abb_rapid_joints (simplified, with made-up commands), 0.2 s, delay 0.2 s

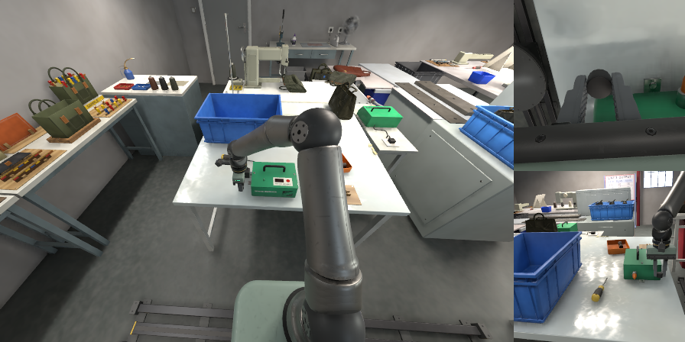R joints -4 42 31 98 -28 48 -41, 525 240 61, 0 0 -100, 100 -2 0, 25. Torso joints 452. Base. Camera 13 152 704, 69 2 -72, 2 -100 0
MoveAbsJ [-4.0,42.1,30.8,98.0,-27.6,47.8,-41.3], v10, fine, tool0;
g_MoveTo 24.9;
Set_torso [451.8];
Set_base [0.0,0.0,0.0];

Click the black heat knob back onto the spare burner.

MoveAbsJ [4.7,35.6,33.7,98.5,-23.7,53.4,-50.2], v300, fine, tool0;
g_MoveTo 14.9;
